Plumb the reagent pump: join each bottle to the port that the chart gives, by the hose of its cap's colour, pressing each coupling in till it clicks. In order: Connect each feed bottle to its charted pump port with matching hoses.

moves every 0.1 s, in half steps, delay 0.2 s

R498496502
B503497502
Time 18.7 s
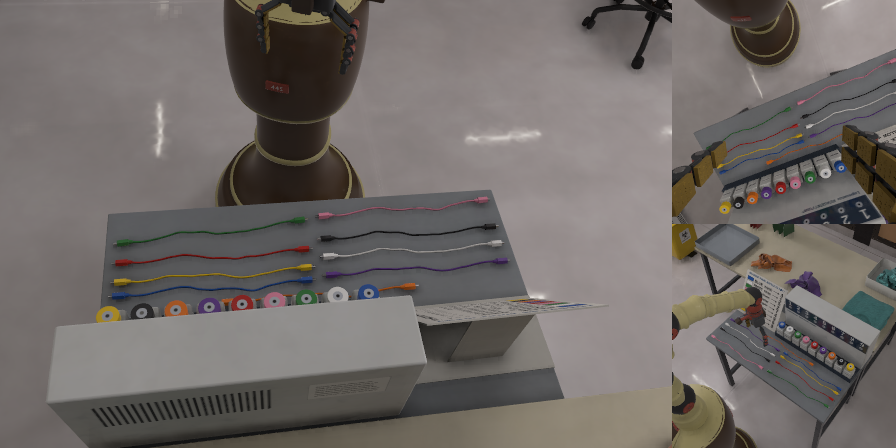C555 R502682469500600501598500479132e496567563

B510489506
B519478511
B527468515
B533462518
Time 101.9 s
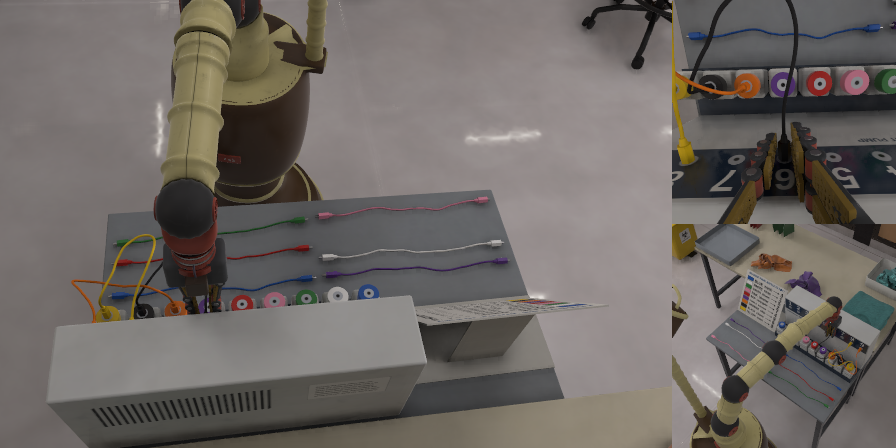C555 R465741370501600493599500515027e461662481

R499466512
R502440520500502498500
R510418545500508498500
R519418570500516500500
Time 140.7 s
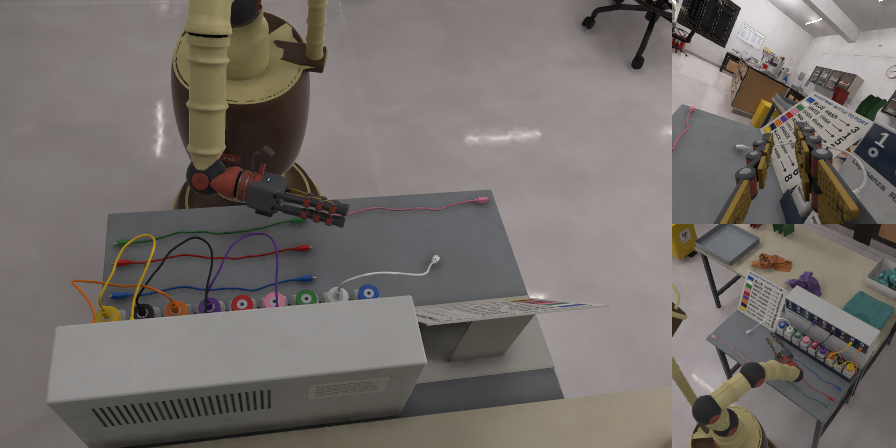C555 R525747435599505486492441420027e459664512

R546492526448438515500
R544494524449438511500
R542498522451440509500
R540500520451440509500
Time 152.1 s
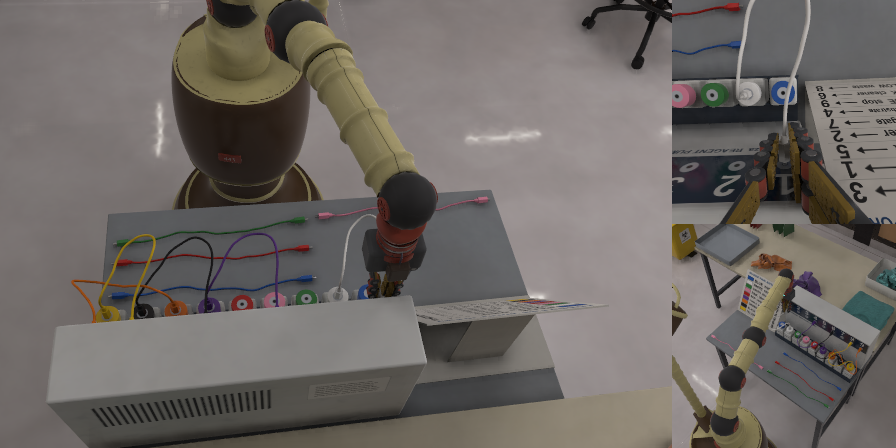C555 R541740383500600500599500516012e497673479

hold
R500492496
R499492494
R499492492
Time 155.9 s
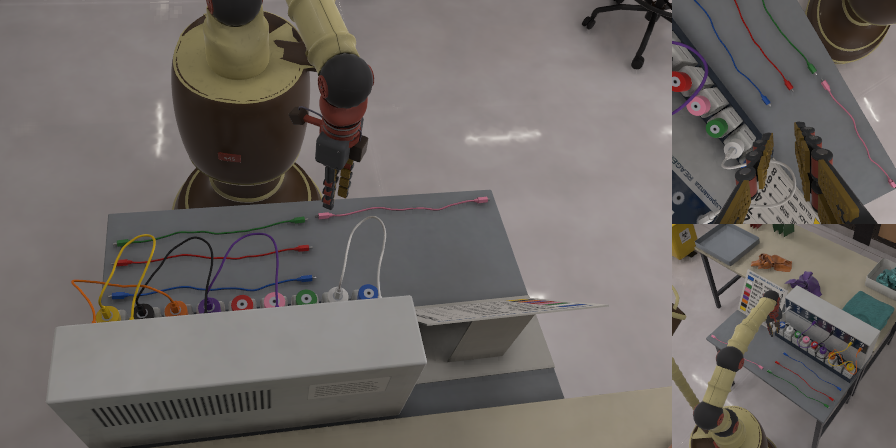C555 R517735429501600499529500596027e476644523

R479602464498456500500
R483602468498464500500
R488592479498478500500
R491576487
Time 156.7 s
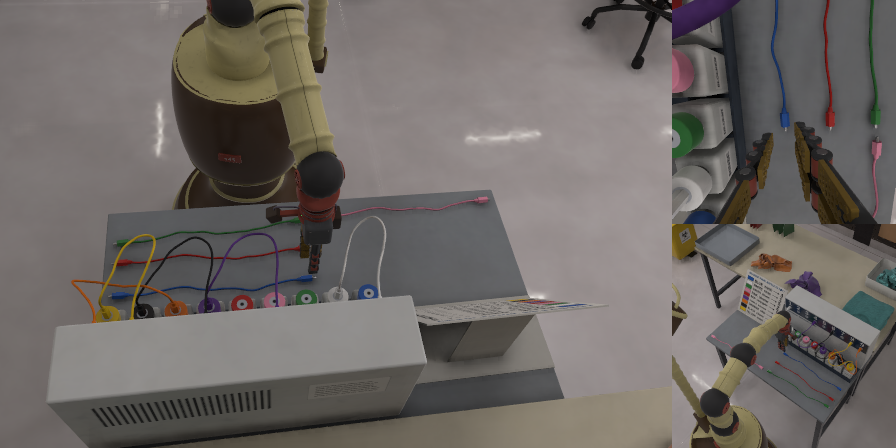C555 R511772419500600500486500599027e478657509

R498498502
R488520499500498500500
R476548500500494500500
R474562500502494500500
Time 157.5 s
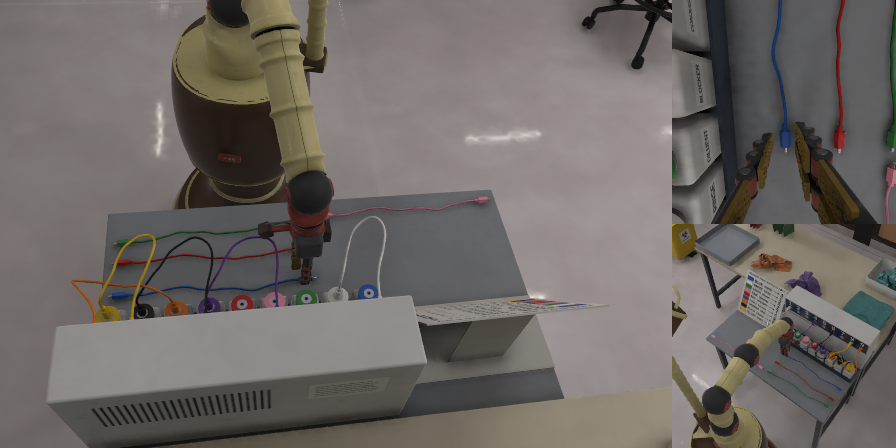C555 R506787419500600501482499598027e478663504

hold
hold
R498496504500500500473
hold
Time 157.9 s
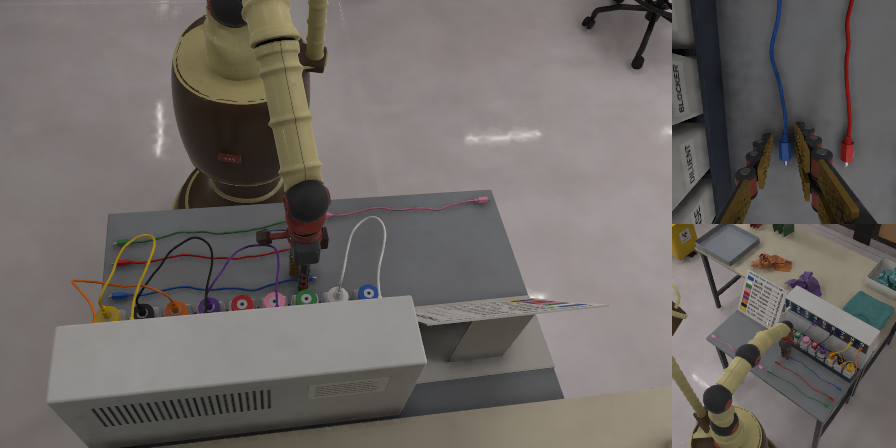C555 R506789419500600500482500598027e478664503

hold
hold
hold
hold
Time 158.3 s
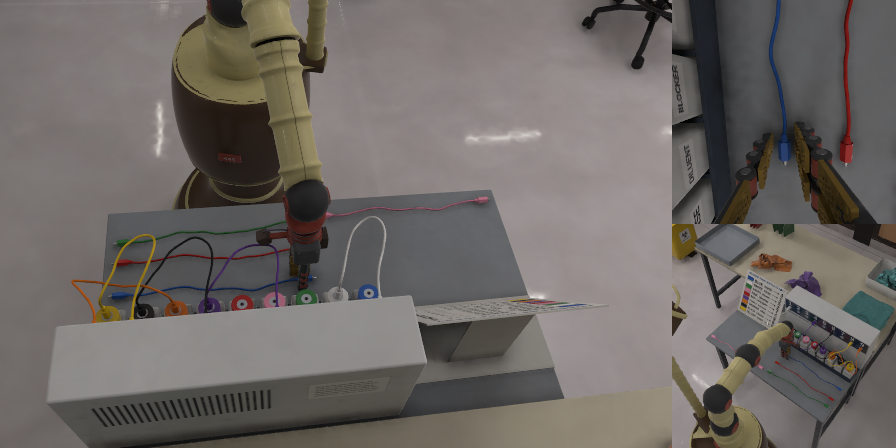C555 R506789419500600501482499598022e478664503

hold
hold
hold
hold
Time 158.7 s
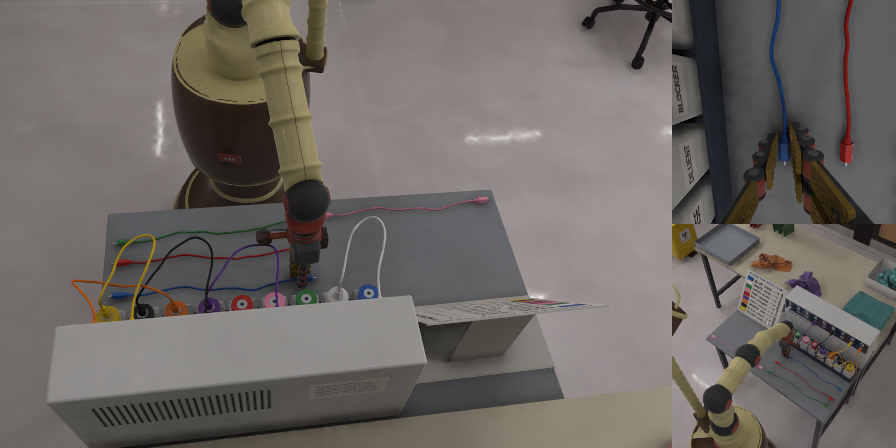C555 R506789419500600501482499598014e478664503

hold
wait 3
R498494502
hold
hold
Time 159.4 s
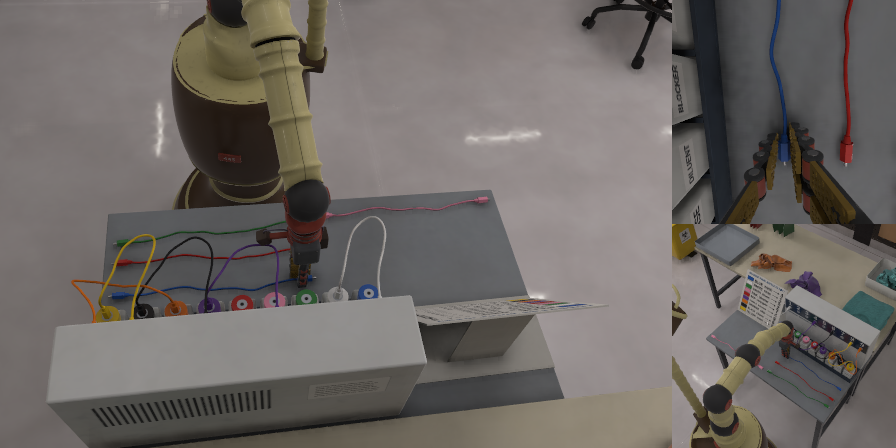C555 R506789419500600501482499598014e478664503

hold
R501468510
R506438519498498502500
R513420529485486513500
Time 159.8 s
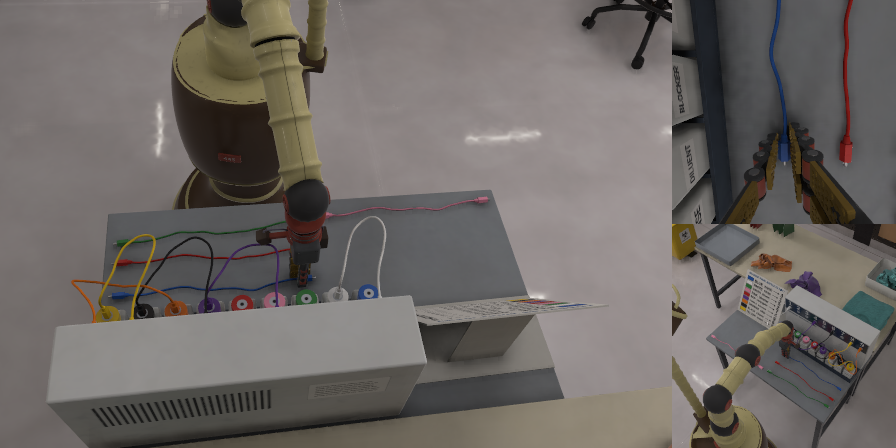C555 R506787419500600501482499598014e478662504

R518424538472476523500e510462579
R524434539465470531500
R525446535463468533500
R525456529463468533500
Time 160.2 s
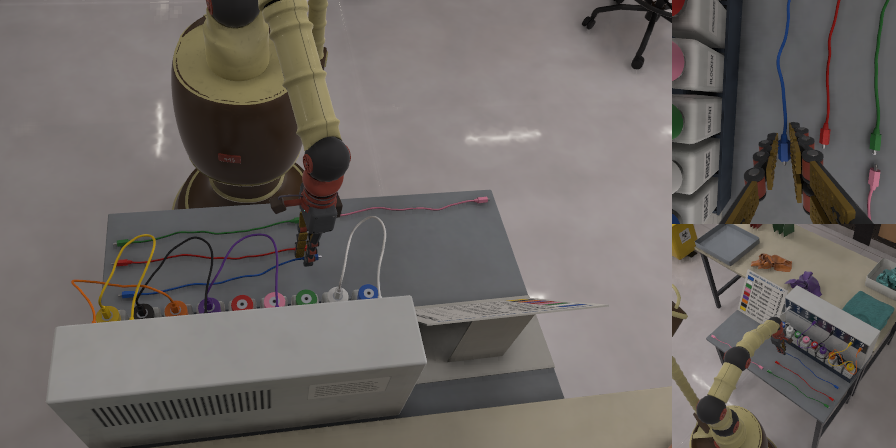C555 R510772426487597482466513593014e479653522

R527460529463468531500e506488561
R528462527461468530500
R530464525461468530500
R532470525461468530500
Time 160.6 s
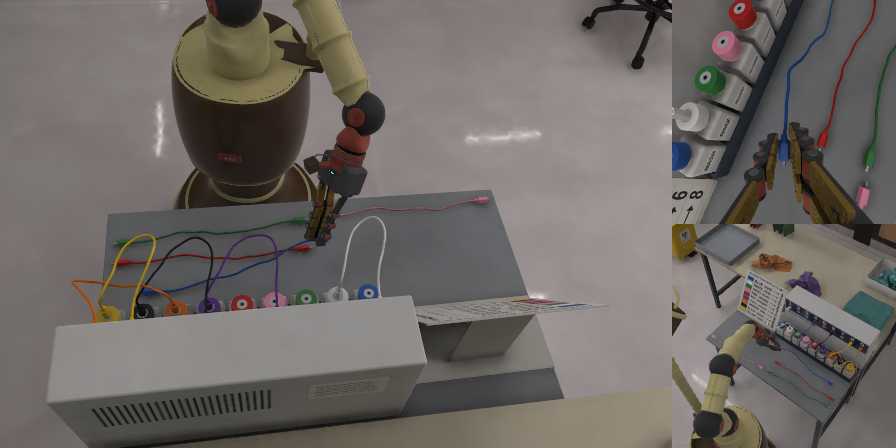C555 R517763432473580447437527573014e479651536

R536468520461468530500
R537470514461468530500
R540470504461468532500
R541472492461468532500
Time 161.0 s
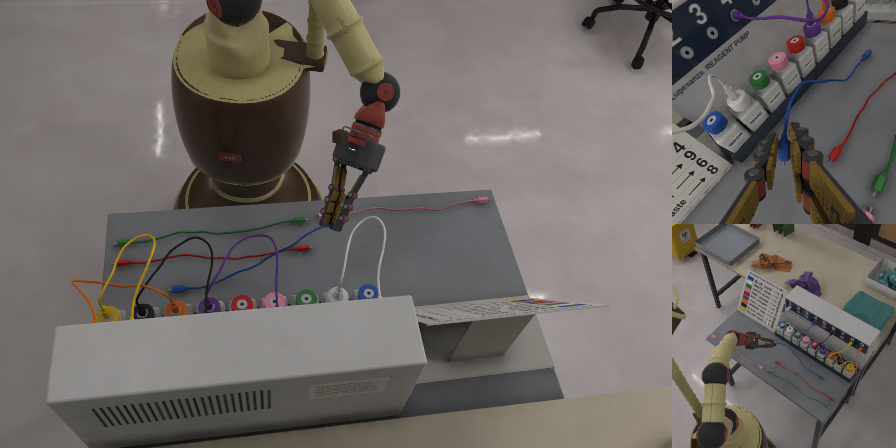C555 R524757435472558423418528551014e479655545

R540476480461468530500
R535482465459468530500
R528484455459468530500
R524488442459466532500
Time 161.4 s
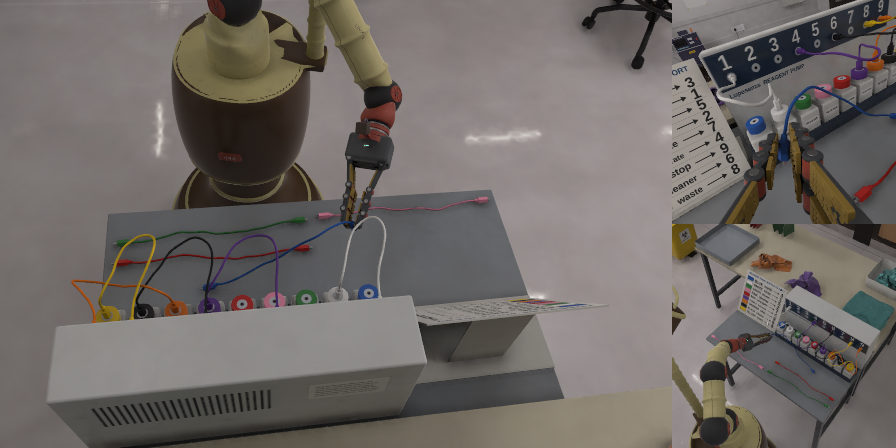C555 R533752430485524404403515519014e485659541

R521492432461468530500
R516496413472476521500
R512498399485486513500
R505498406493494505500
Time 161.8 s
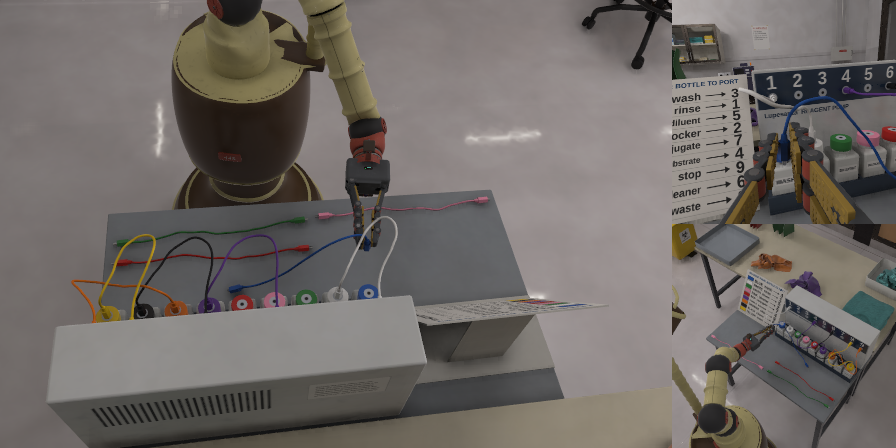C555 R538751416501501400400500499014e491667530

R499498426
R496494459
R493496487
hold
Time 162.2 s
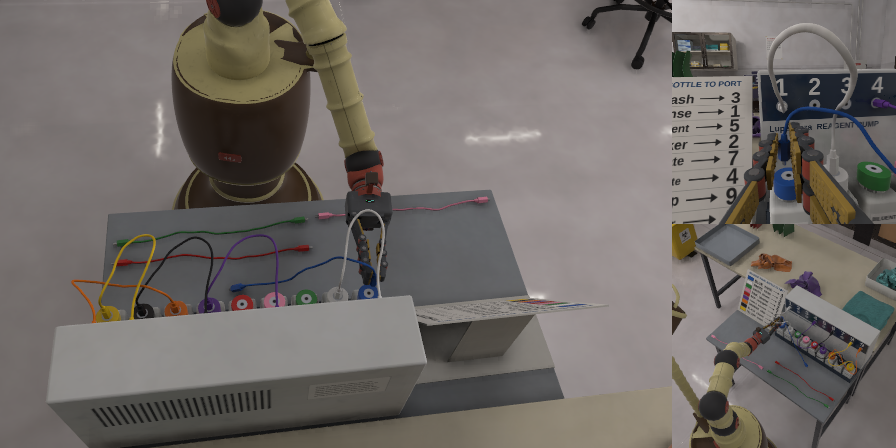C555 R540752400504498400400498496014e493672521

hold
hold
hold
hold
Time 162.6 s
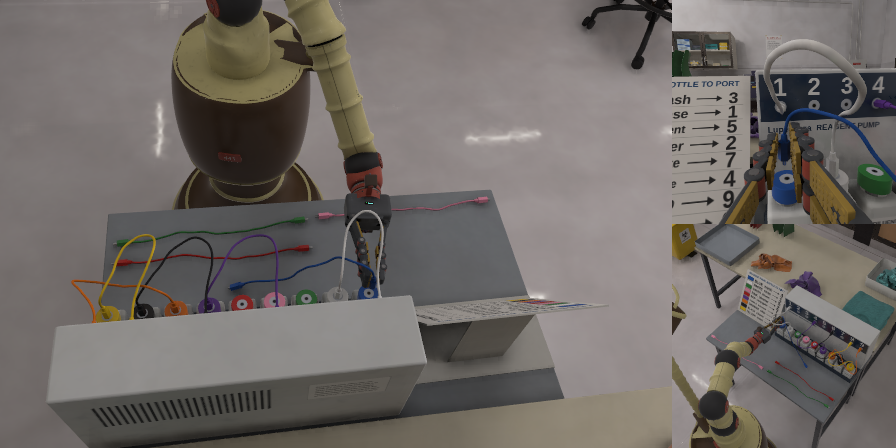C555 R539752399504498400400498496014e493672521

R496496500
hold
hold
hold
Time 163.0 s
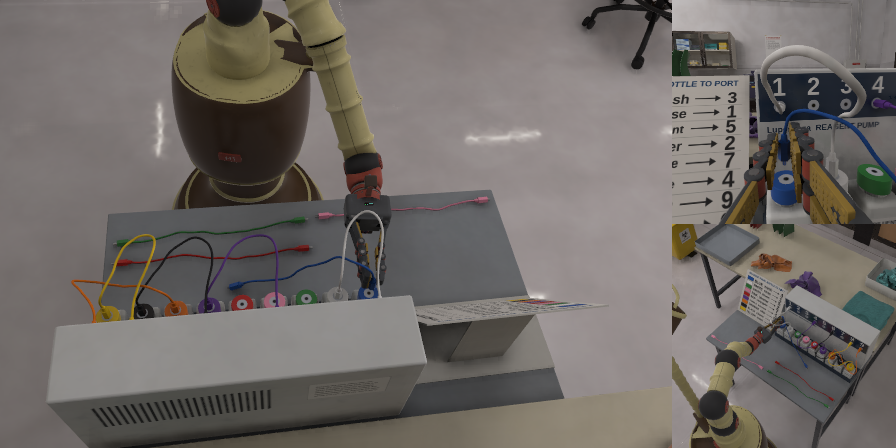C555 R539752399504498400400498496014e493672521

hold
R498508504502500502500
R495520506504500502500
R495518506
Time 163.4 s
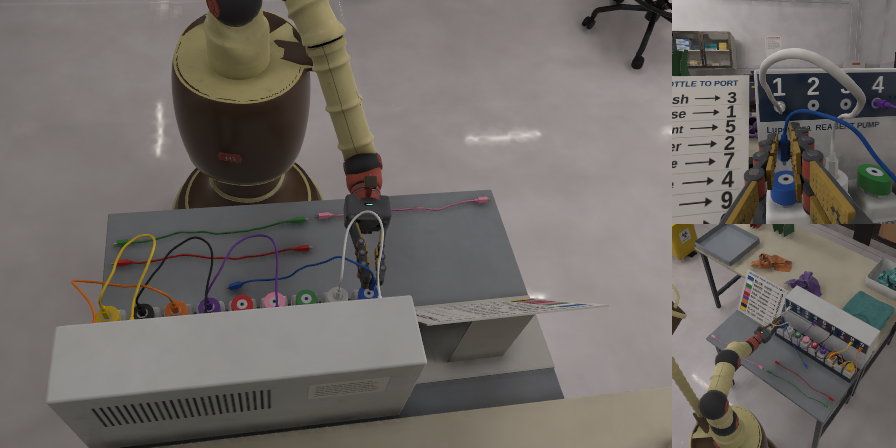C555 R539753399504499400400497496014e493672520

R498510504
R498504502
R498504502
R498504504
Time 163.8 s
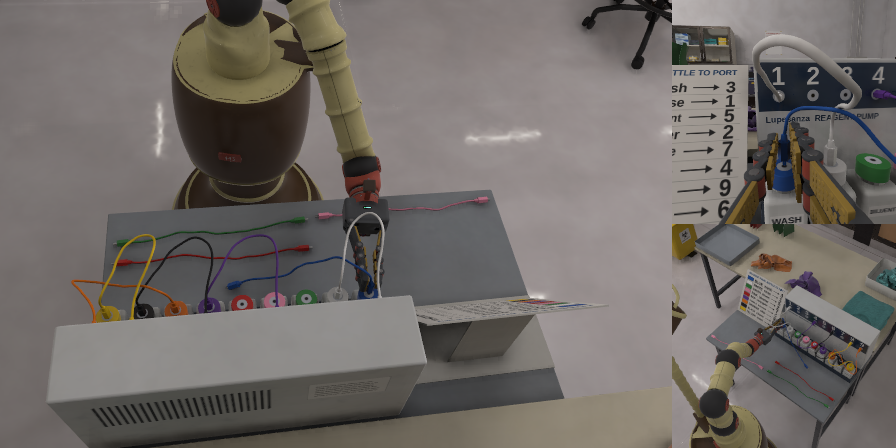C555 R539756400504500400400497496014e494674520

R498506504
R498506504
hold
Re530468465
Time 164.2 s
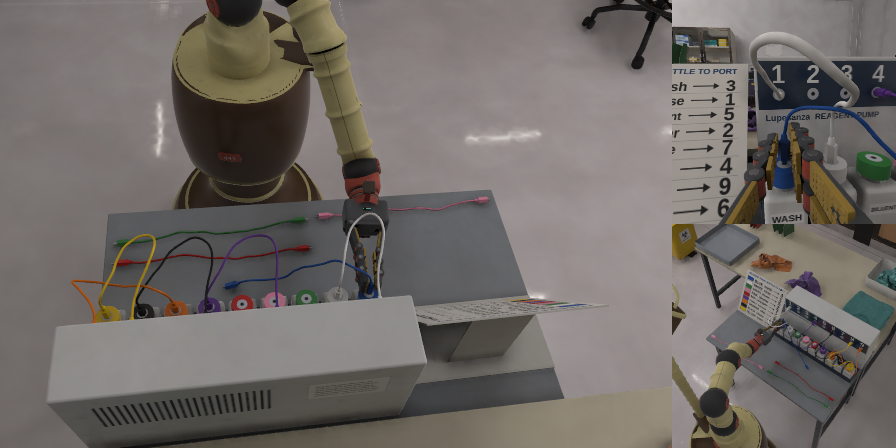C555 R539757400504499400400497496014e494675519

hold
Re525472470
hold
Re523476472
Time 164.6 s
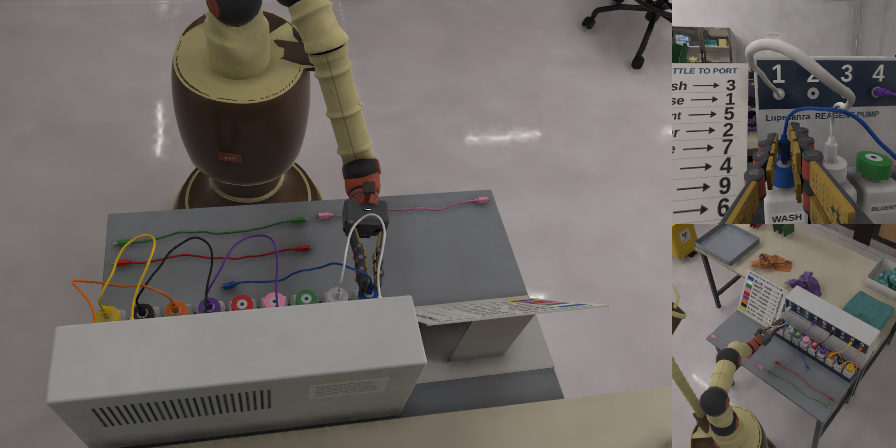C555 R539757400504499400400497496014e495674518

hold
hold
hold
R498504504
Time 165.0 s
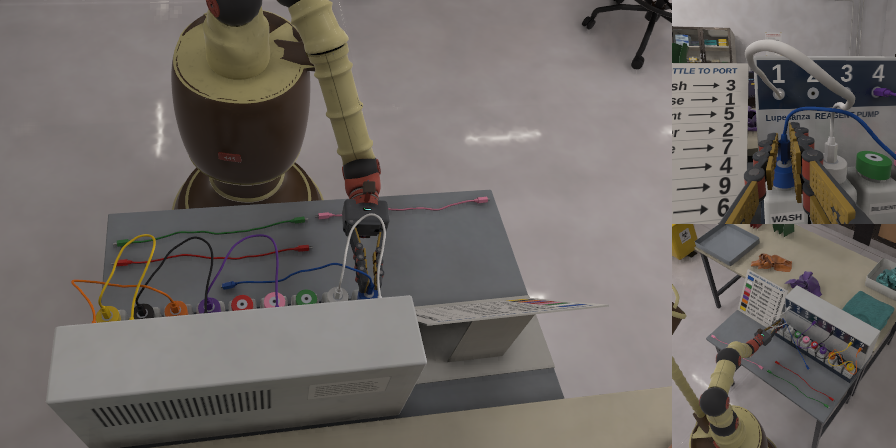C555 R539757400504499400400497496014e495674518

R498508504
R496514504
R496516504
R495516506
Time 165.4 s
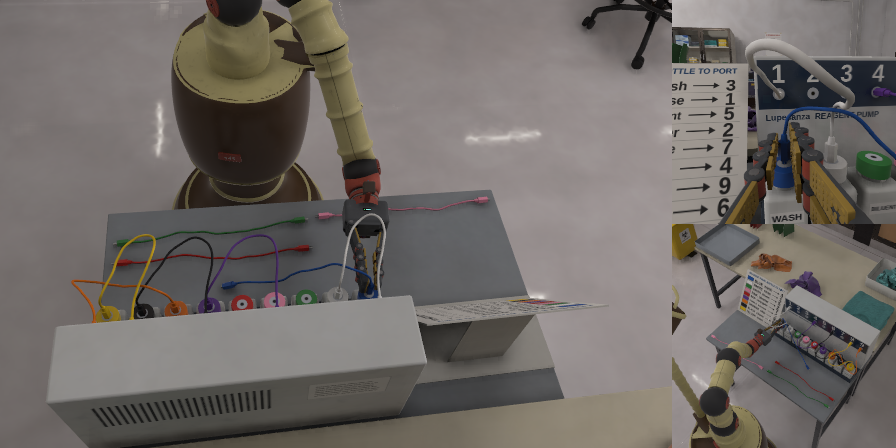C555 R539757400504499400400497496014e496675518

R495520506
R495522506
R495522506
Re518482478
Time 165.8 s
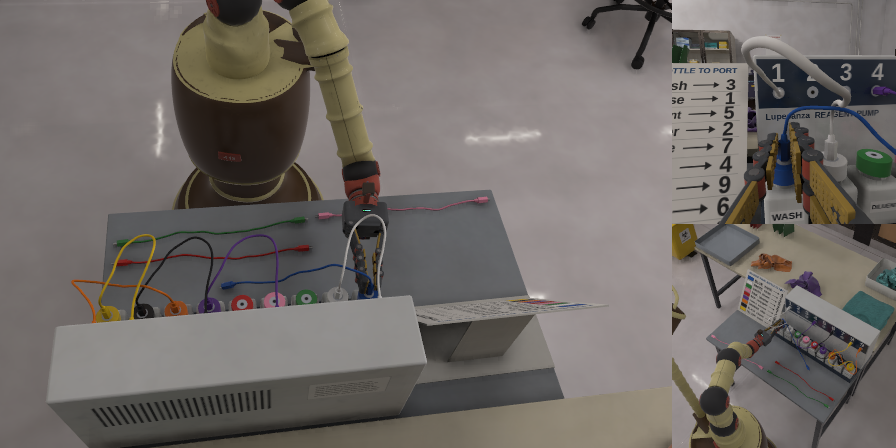C555 R539759400504498400400497496014e496676517

hold
hold
Re511492489
hold
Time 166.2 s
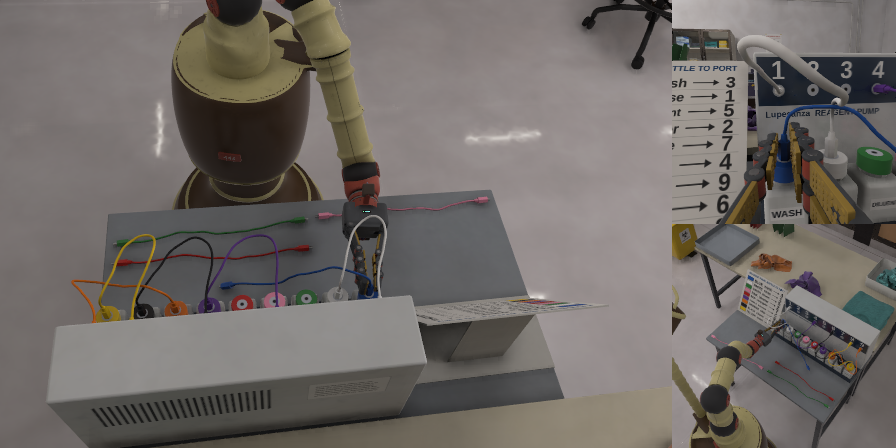C555 R539759400504498400400497496014e497675516

hold
R498506504
R498498502506500503513
R498496502
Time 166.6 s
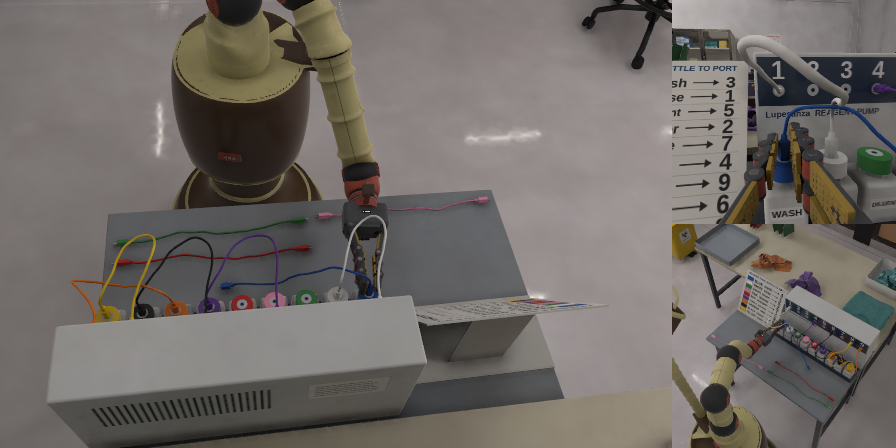C555 R539759400504498400400497496014e498674515

R498496504502500500500
hold
hold
R498494502
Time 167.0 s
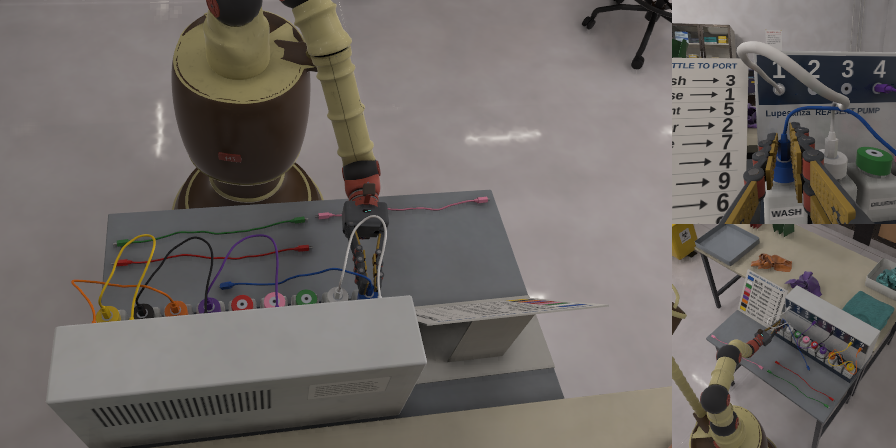C555 R539759400504500400400496496023e497672516

R497494506
R495494532
R492490564
R481486591500504496500
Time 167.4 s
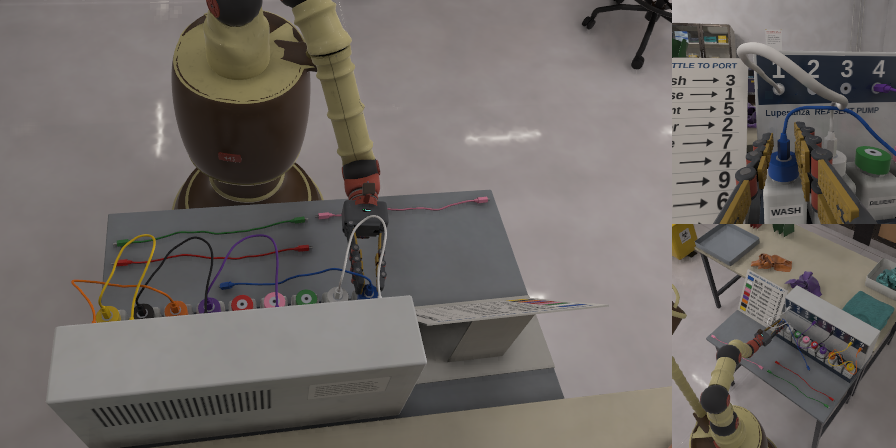C555 R538758404504501400400496496027e497671517

R472480604501512490500
R463478593500532474500
R457478572502552458500
R455480554501562452500
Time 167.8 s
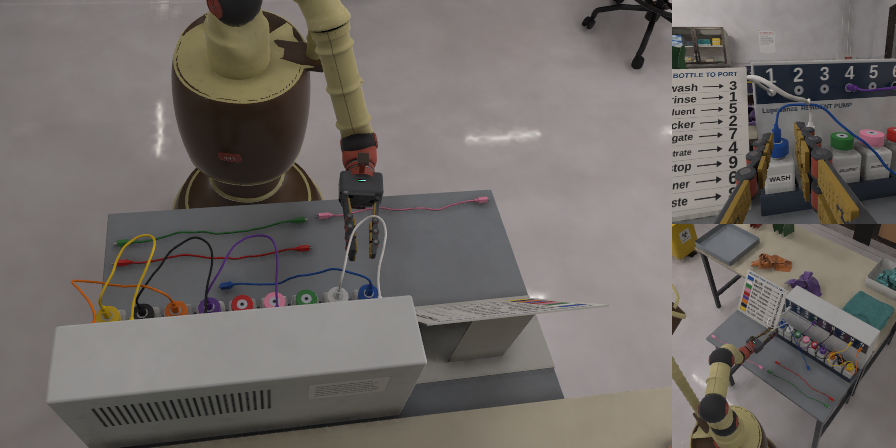C555 R533755422493502400400505507027e496665528

R452480544497566451500
R448478535493566451500
R449478529489566451500
R448478523486566452500
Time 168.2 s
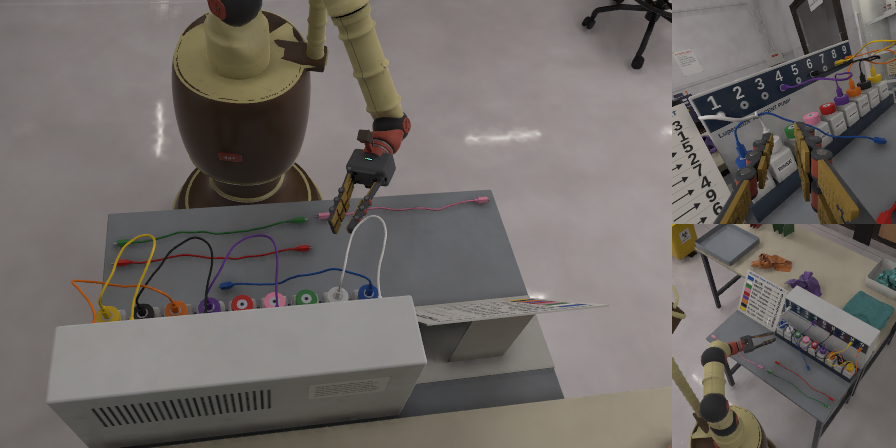C555 R523751432452509413421538548027e502663531

R448482517484566454500
R449482513482566456500
R451484511480568458500
R451488509478568460500
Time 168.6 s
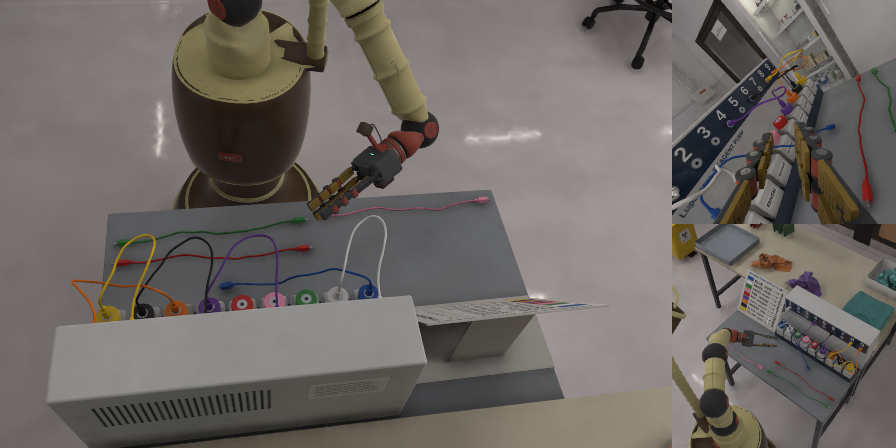C555 R513748435422523442468565569027e504663526

R451490507476568461500
R451492503475568463500
R454494502475568465500
R454498500475570467500e479500444
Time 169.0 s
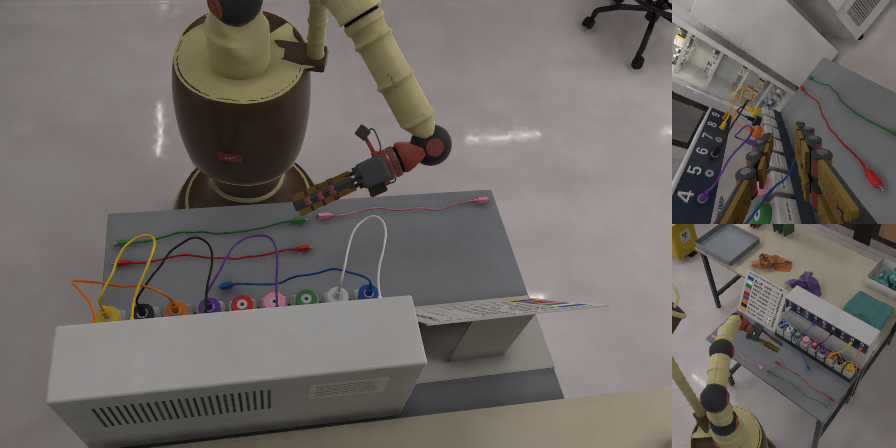C555 R503746437411540479521578558027e502664517

R456500498475570467500
R456502496475568469500
R456504496477568470500
R458502494477570470500
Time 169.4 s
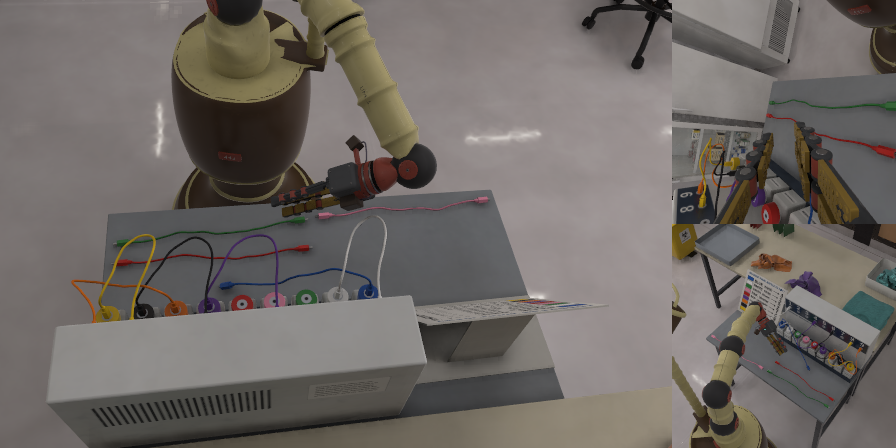C555 R493747436424562518564575516027e495663507

R459506492477570472500
R459508488477570472500
R459510486477568472500
R457510484477568470500e434496492
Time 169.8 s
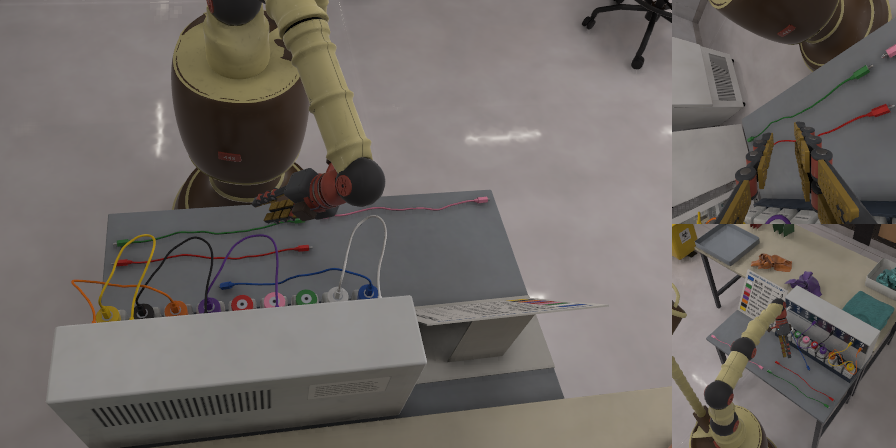C555 R485749434450578537574561472027e483661501

R457512484477570470500
R458514482479570470500
R458514478479568470500
R456520476477568470500
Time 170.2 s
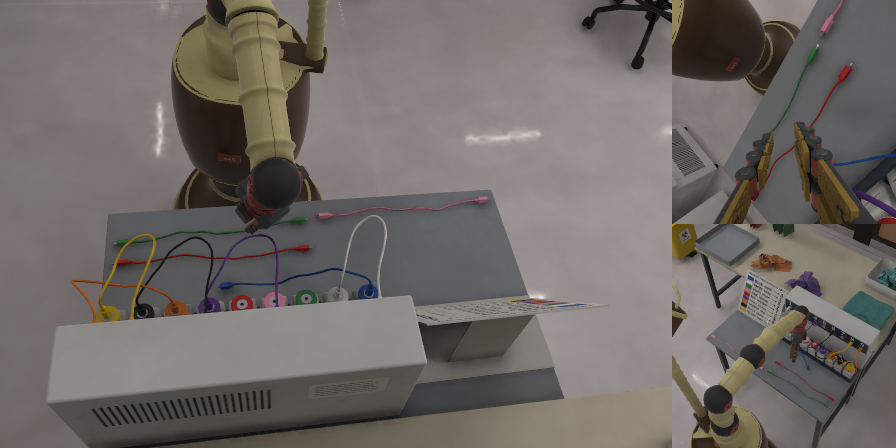C555 R477752429489591539558537428027e468658502

R454522476477568468500
R448524473477568468500
R445530467475566467500
R440542460477562470500
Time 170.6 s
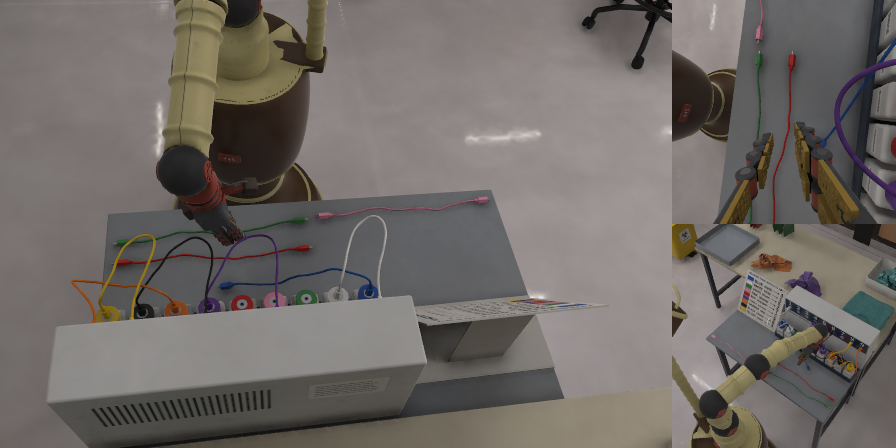C555 R466758422531594515513512402027e455657509

R438554458479554472500
R457562464485532485500
R480562476494512495500
R497538488
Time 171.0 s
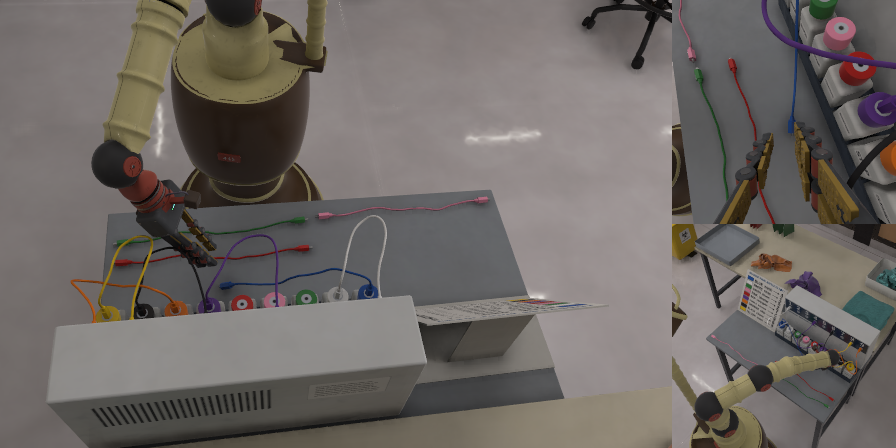C555 R455770414547588492482501402027e446661511

hold
R502496504498498502500
hold
hold
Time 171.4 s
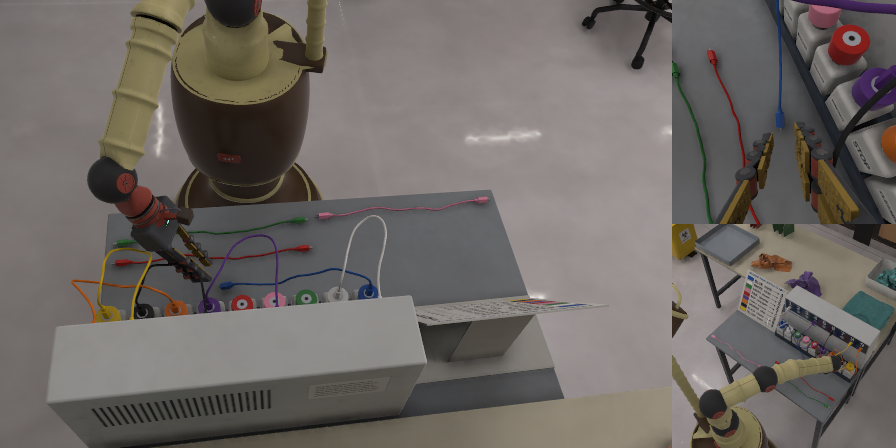C555 R455773413547588491482500402027e446663509

R500500502
R510508501500500498500
R534524499501500492500
R551538497499500490500
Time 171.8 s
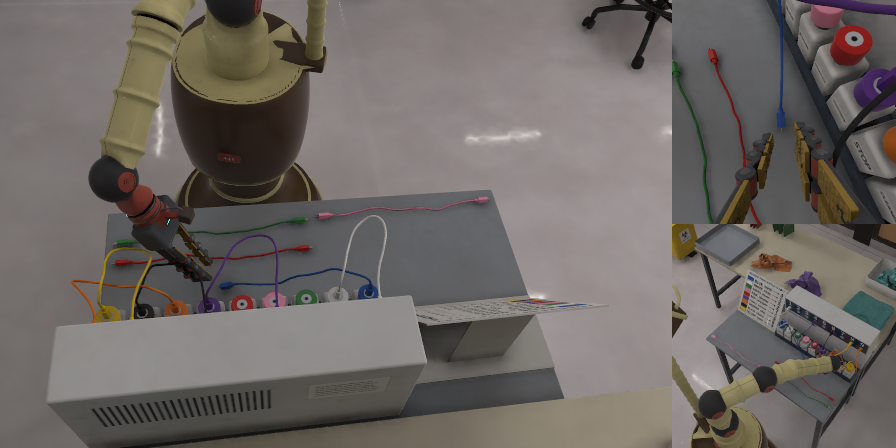C555 R457775413548587491482500402027e446664509

R549544497499500492500
R538538498499500494500
R526530498
R514518499
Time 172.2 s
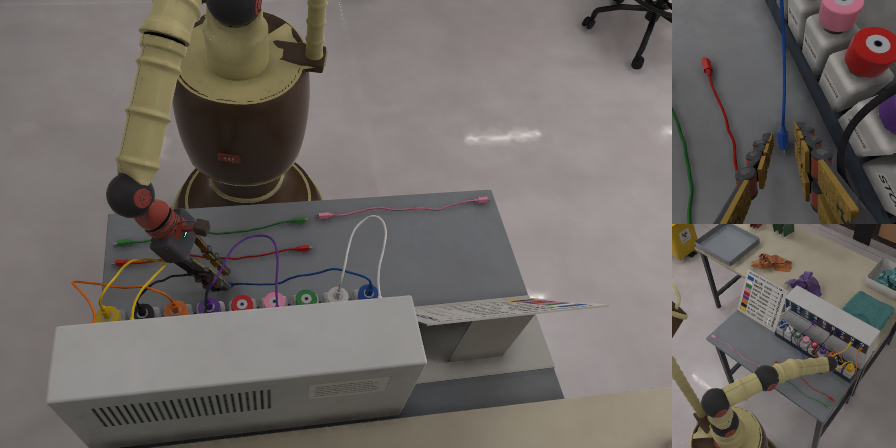C555 R466784412552585492482501402027e447669505

Re498496480
R500498502500500500500e498492484
hold
R498498502500500500473
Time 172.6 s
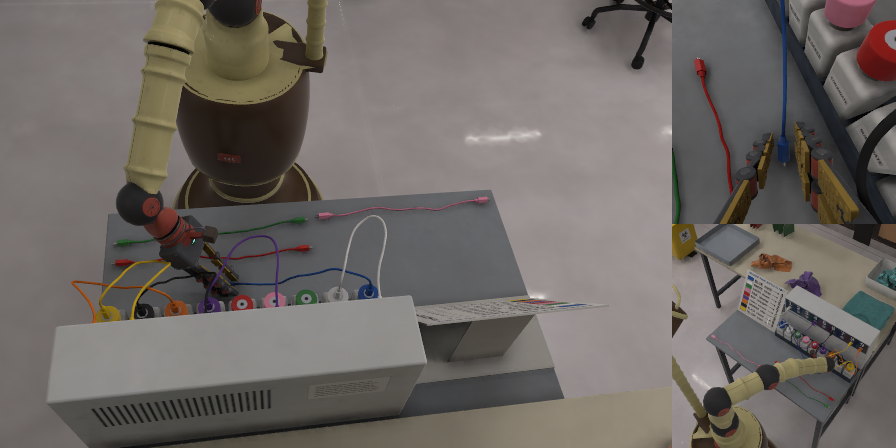C555 R468786412553585492482501402027e448669503

hold
hold
hold
R500496502
hold
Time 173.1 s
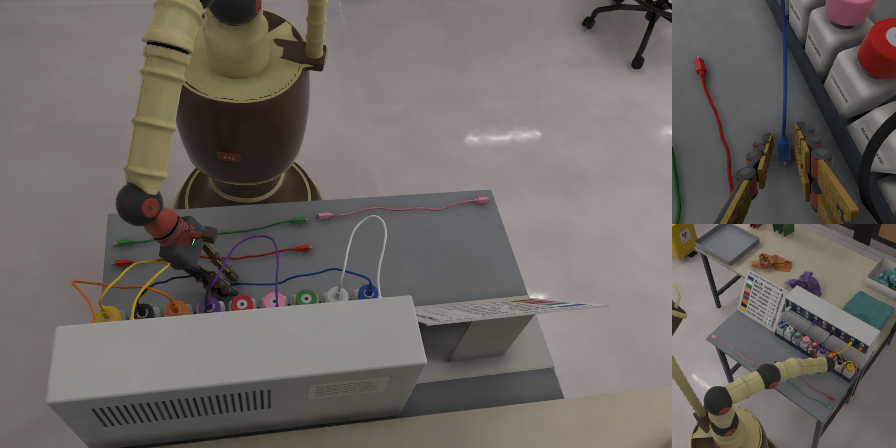C555 R468787412553585492482501402027e448668503

hold
hold
hold
hold
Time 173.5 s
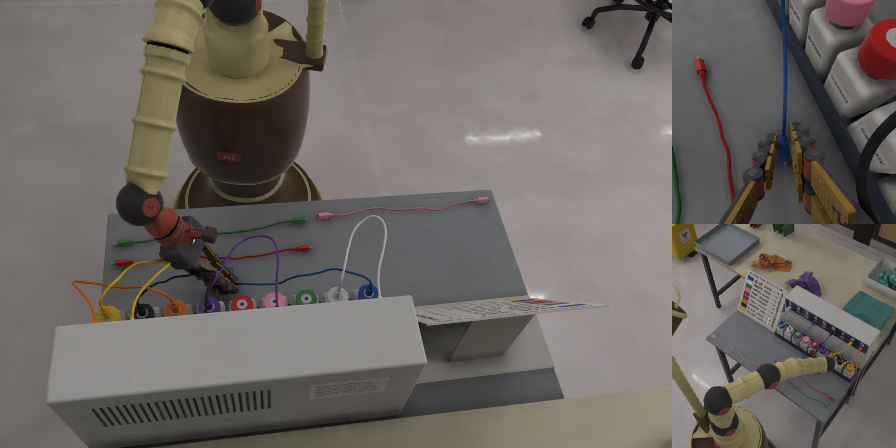C555 R468787412553585492482501402013e448668503

hold
hold
hold
hold
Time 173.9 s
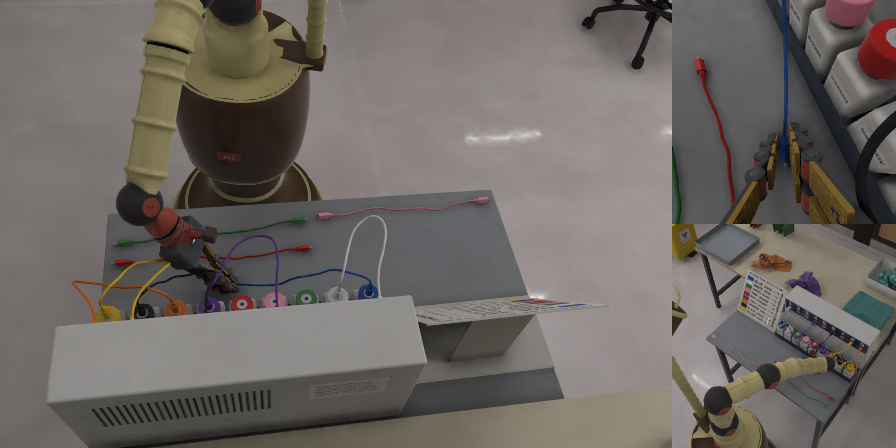C555 R468787411553585492482501402012e448668503

hold
hold
R500496504
R502496504
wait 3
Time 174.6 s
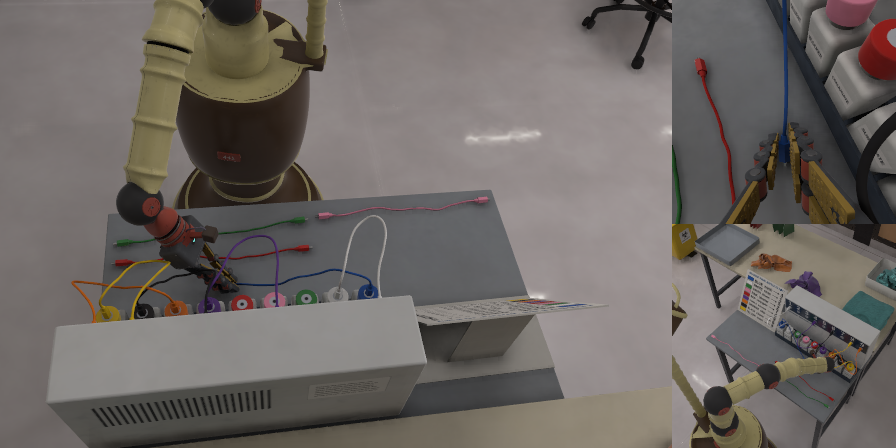C555 R468786412553585492482501402012e448668503

R491466509
R486436521
R493418550498492502500
R510422581496480504500
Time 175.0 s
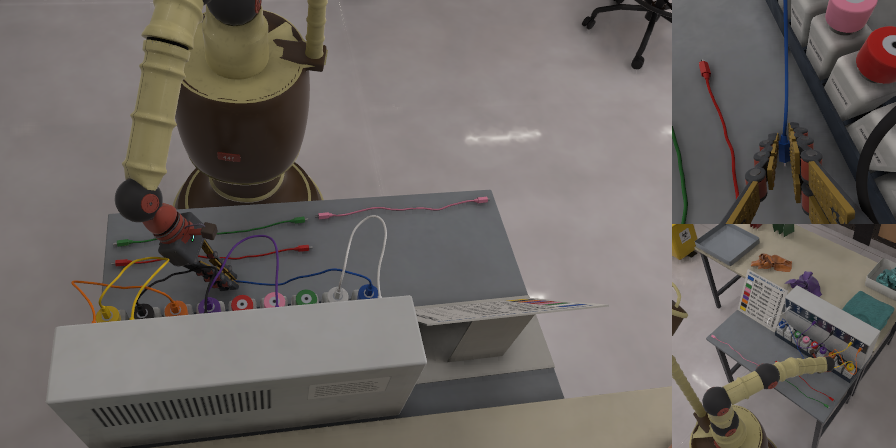C555 R466778415552585491482500402012e448664507

R528440601493468507500
R542456608493456511500
R549446597491448511500
R545418577491444513500
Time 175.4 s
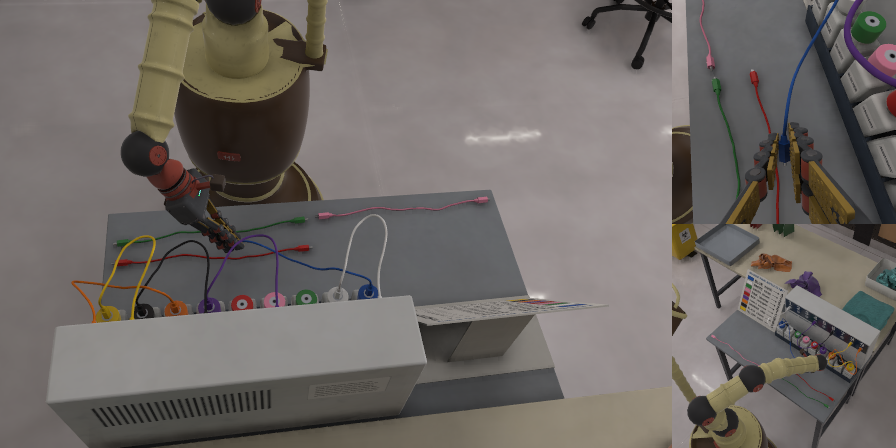C555 R472768433549587496503494400012e453653524

R533396549489440515500
R524386524489438515500
R518384502489438513500
R515386487489438513500
